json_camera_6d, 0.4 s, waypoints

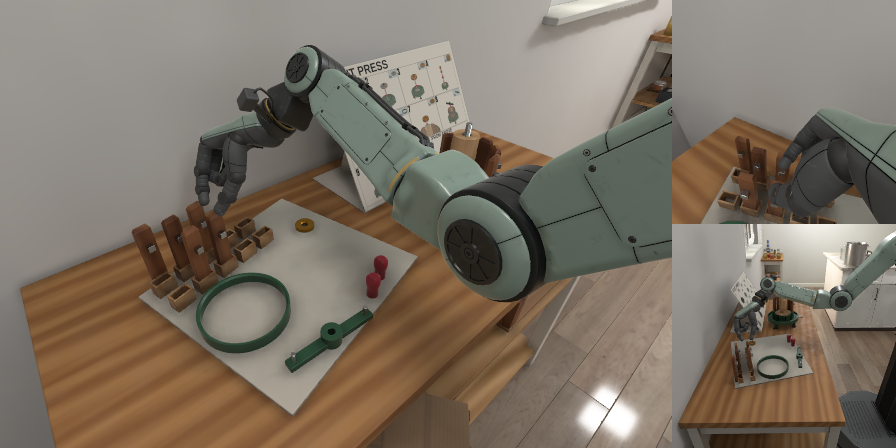R -205 -39 631, -31 92 23, -76 -39 52, 11, tips 19 35 149, 21 77 150, 8 53 89, -14 48 79. Base. Camera 518, -1 -79 -61
{"arm": {"position": [-0.205, -0.039, 0.631], "rotation": [-0.569, 0.009, -0.823, -0.761, -0.387, 0.521], "gripper": 0.011, "thumb": [0.019, 0.035, 0.149], "index": [0.021, 0.077, 0.150], "middle": [0.008, 0.053, 0.089], "ring": [-0.014, 0.048, 0.079]}, "base": [0.000, 0.000, 0.000]}

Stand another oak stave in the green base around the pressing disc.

{"arm": {"position": [-0.204, -0.018, 0.646], "rotation": [-0.573, 0.011, -0.820, -0.760, -0.381, 0.526], "gripper": 0.004, "thumb": [0.019, 0.042, 0.149], "index": [0.022, 0.072, 0.150], "middle": [0.008, 0.053, 0.089], "ring": [-0.014, 0.049, 0.079]}, "base": [0.000, 0.000, 0.000]}
